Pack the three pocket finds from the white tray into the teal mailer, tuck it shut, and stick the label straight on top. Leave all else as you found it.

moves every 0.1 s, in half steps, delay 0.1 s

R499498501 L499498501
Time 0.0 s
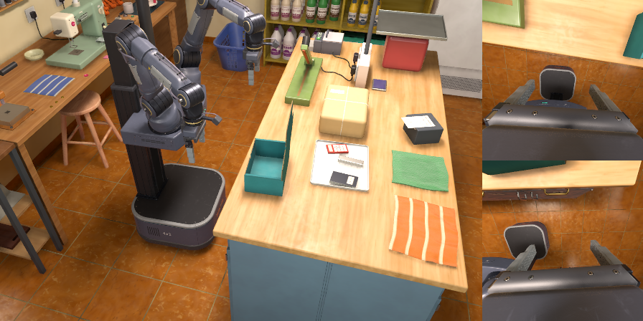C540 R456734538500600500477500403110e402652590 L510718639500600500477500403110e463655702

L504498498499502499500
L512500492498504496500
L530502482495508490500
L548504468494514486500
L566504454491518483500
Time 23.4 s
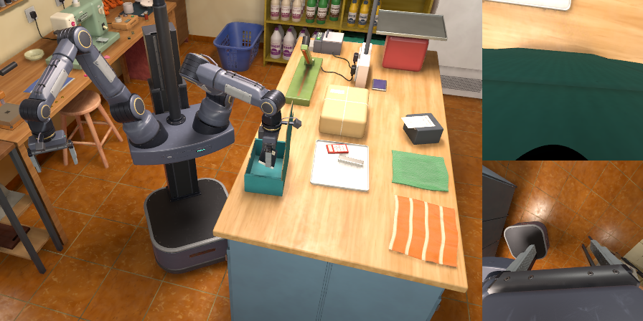C540 R336734521500600500405500468110e352652594 L522743539500600500479500402096e456673579

L500548503
L501568501e499524477
L501578501e500530473
L501574501e502528474
L500560503e503522481
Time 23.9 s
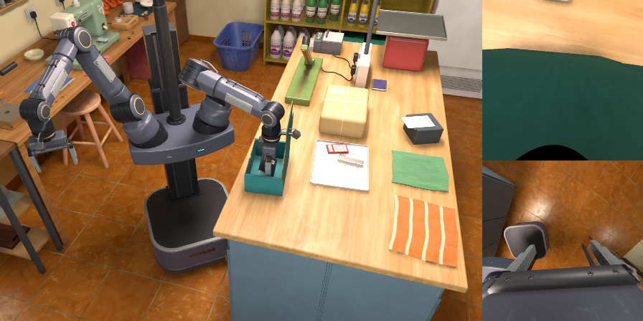C540 R336734521500600500405500468110e352652594 L522756539500600501479501402096e456678575

L499548504e502518486
L497534503e501514490
L497524503499500501510e500510492
Le500508494
hold
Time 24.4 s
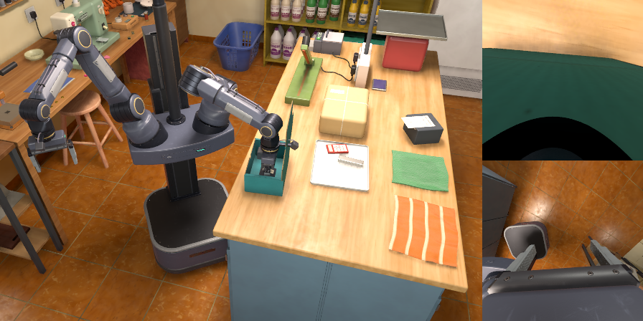C540 R335734521500600500405500468110e352652594 L521767539500600500479500402097e456682572

L501506501500500500500
hold
hold
hold
hold
hold
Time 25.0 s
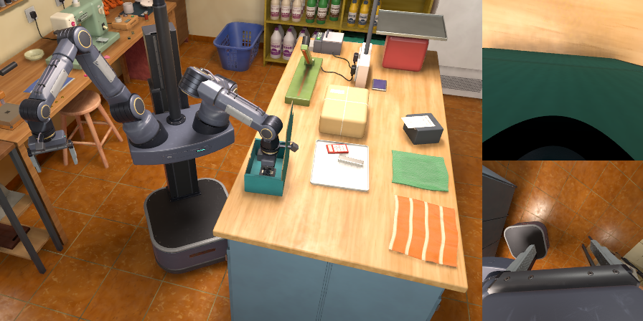C540 R336734521500600500405500468110e352652594 L521769539500600500479500402106e456683572

L501486501
L500472503
L500444503
L502422504
L502406510e497466530
L500408524499498501497e495466533
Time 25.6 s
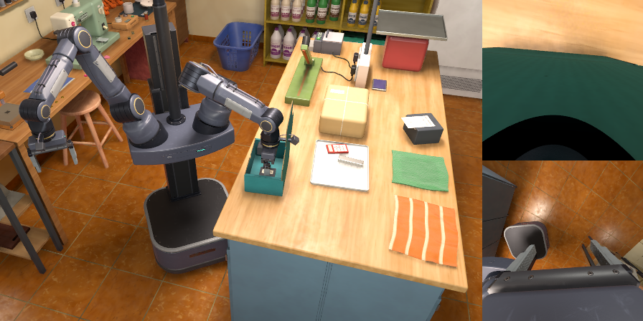C540 R336734521500600500405500468110e352652594 L521756539500600500479500402106e455676577

L497428557500496503497e489462542
L499458591502494504500e488460546
L502478607502494504500e490462547
L505484610500496506497e495464544
L511488610500496506497
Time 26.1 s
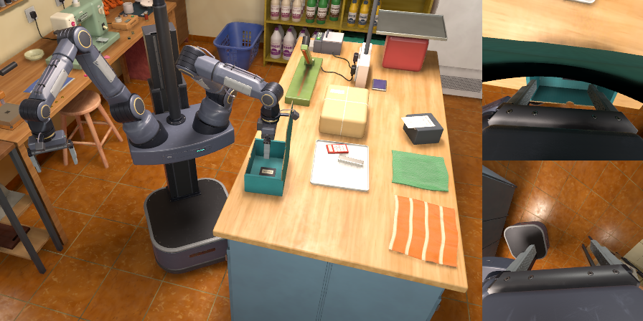C540 R336734521500600500405500468110e352652594 L521743555498600500482499402103e453668586

L517490612502494504497
L527490611502494504497
L532490607502494504497
L543492601502494504497e541480521
L554494598502494504497e556482513
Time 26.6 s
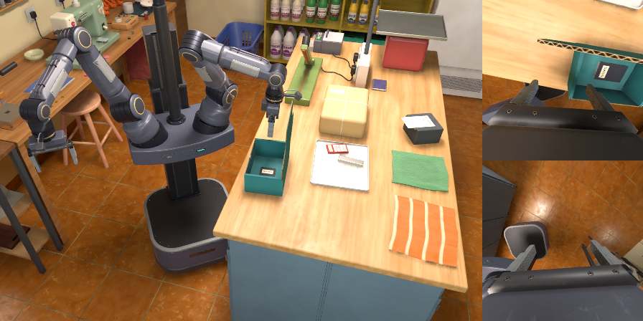C540 R336734521500600500405500468110e352652594 L526740582494600499487499401096e456659597

L568496583502494504497
L584498568502494504497
L596504544502496504497
L603510521502496504497
L605514495500494503497e607520484
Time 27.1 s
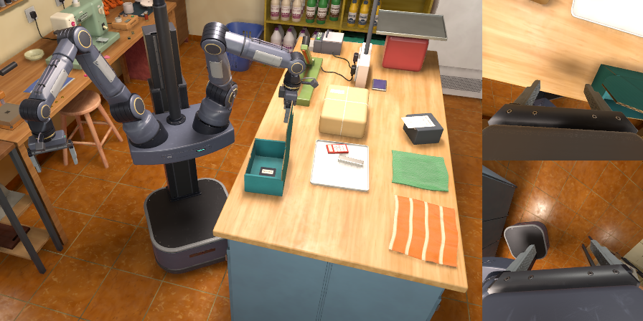C540 R336734521500600500405500468110e352652593 L544740601489599500492499400088e477655600

L605516477500494503497e603536470
L600520461500494503497
L595522452500494503497
L591526445500494503497
L586526441500496503497
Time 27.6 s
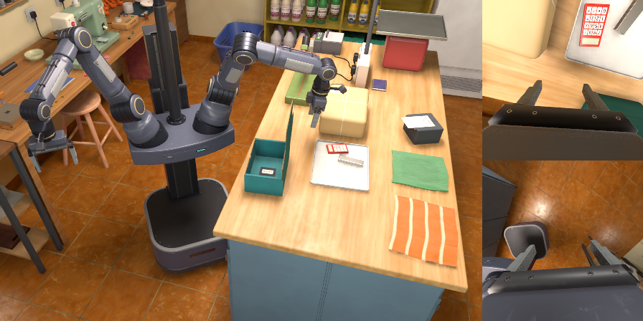C540 R336734521500600500405500468110e352652594 L570744595486599500497500400081e503664594

L579526440500496503497
L568522446499496501497e565570476
L548518459499496501497
L529512475499498501497
L512506487499498501497
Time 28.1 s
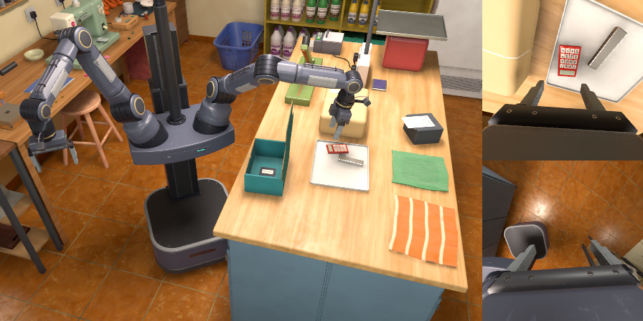C540 R336734521500600500405500468110e352652594 L589750581483598500501501400072e523683588

L504502496499500499497
L499500499499500499497
L497498500500500500497
L500498500500500500497
L500498500500500500497
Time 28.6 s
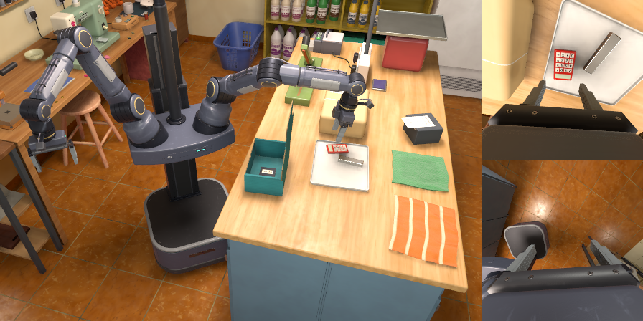C540 R336734521500600500405500468110e352652594 L590751580483598500501500400066e523683588

L499498501500500500497
L499500501500500500496
hold
hold
L499498501
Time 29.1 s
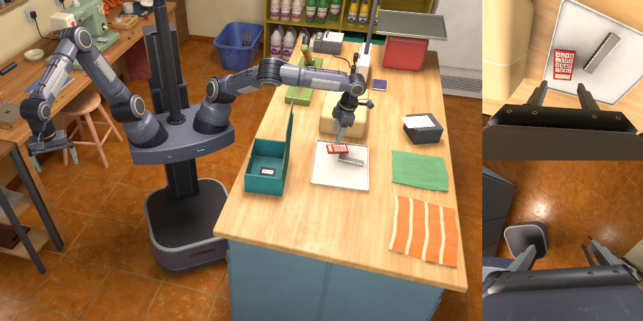C540 R336734521500600500405500468110e352652594 L591751579483598500501500400059e523683588

L497498500
hold
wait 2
L497510503
L496526502
L493546502
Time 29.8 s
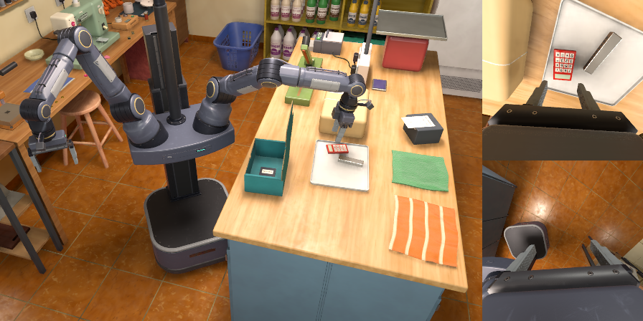C540 R336734521500600500405500468110e352652594 L590754579483598500501500400059e523684587

L493558502
L494556503
L497546503
L499534501
L499526501
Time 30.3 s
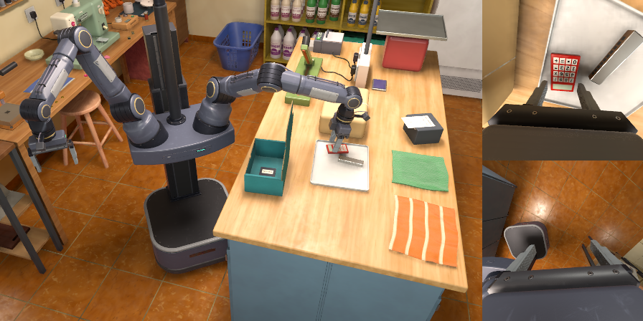C540 R336734521500600500405500468110e352652594 L589766580482598500501500400059e524687585

L499514501e500512492
hold
hold
L499498501500500500497
L499498501500500500497
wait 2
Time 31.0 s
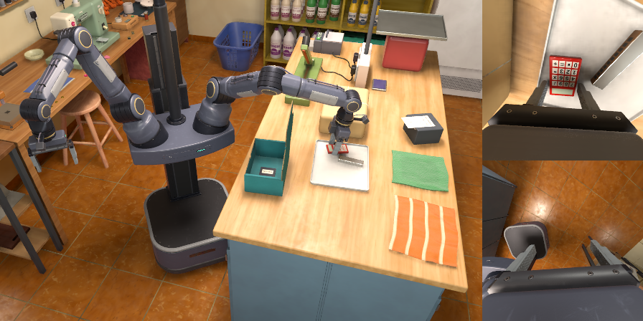C540 R336734521500600500405500468110e352652594 L589768579483598500501500400059e524689584

L500498503500500500497
L500498503500500500497
hold
L499498501500500500497
hold
L499498501500500500497
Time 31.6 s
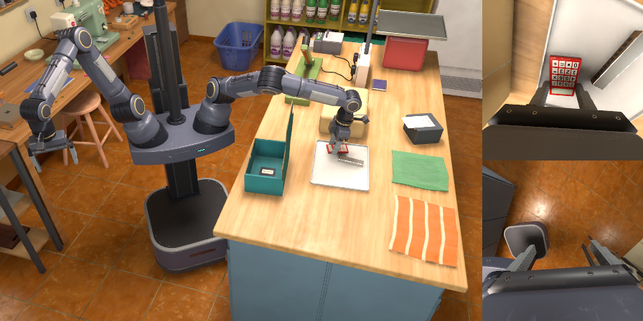C540 R336734521500600500405500468110e352652594 L589768580483598500501500400052e524689584

hold
L499500501499500499497
L499500501499500499497
L499498501500500500497
L500500500500500500497
L500500500500498500497
hold
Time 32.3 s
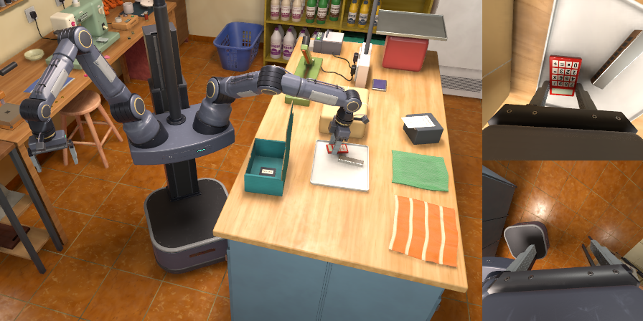C540 R336734521500600500405500468110e352652594 L589768579483599500501500400052e524689584

L499498501500500500497
L500496503500500500497
L500488503500500500497
L496474504499500499497
L482454511499502499497
